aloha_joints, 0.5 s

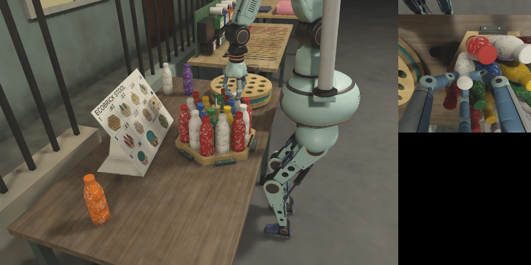R joints -38 17 135 -10 23 -14, 257 208 184, 0 0 -100, 49 87 0, 24, tips 0 -20 146, 18 10 146, -16 10 146. Torso joints 298. Base. Camera -1 1325 724, 30 -79 -54, -94 -34 -4
[-0.658, 0.297, 2.357, -0.171, 0.409, -0.242, 0.17, 0.000, -0.020, 0.146, 0.018, 0.010, 0.146, -0.016, 0.010, 0.146, 0.298, 0.000, 0.000, 0.000]

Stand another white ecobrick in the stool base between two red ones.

[-0.657, 0.297, 2.357, -0.172, 0.408, -0.243, 0.25, 0.000, -0.027, 0.147, 0.024, 0.014, 0.147, -0.023, 0.013, 0.146, 0.298, 0.000, 0.000, 0.000]
